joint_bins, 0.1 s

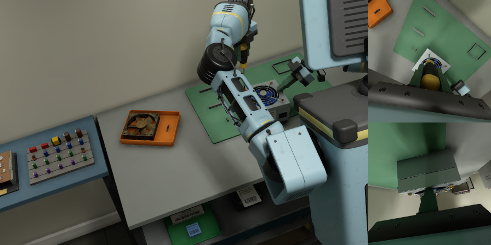R joints 86 25 -70 82 103 -53 -49, 554 22 113, 2 80 -59, -100 2 0, 0. L joints 135 17 -111 59 -64 89 61, 617 151 270, 0 -1 -100, 38 -92 1, 31. Torso joints 442. Base. Camera -572 575 1235, 69 -10 -71, -26 -96 -13

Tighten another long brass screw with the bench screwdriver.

128 128 128 128 128 128 128 0 130 128 124 129 131 126 173 0 128 128 128 128
